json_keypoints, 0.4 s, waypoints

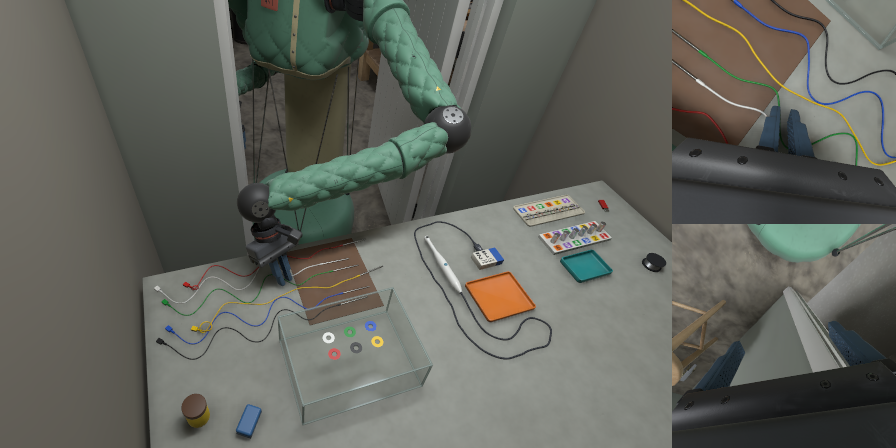R 306 -158 674, 13 10 -99, -18 98 8, 110. L 854 370 815, 16 38 -91, 92 -39 0, 12. Camera 1409 684 1678, -65 -23 -72, -39 92 6
{"right": {"points": [291.0, -170.8, 791.9, 318.1, -222.2, 668.5, 294.5, -94.8, 678.6]}, "left": {"points": [834.9, 323.9, 924.3, 868.9, 363.3, 815.1, 839.9, 375.7, 815.1]}}

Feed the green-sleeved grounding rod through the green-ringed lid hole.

{"right": {"points": [290.9, -170.7, 791.8, 318.2, -222.1, 668.3, 294.6, -94.6, 678.6]}, "left": {"points": [835.5, 321.3, 925.4, 868.0, 360.7, 815.9, 841.7, 372.1, 815.9]}}
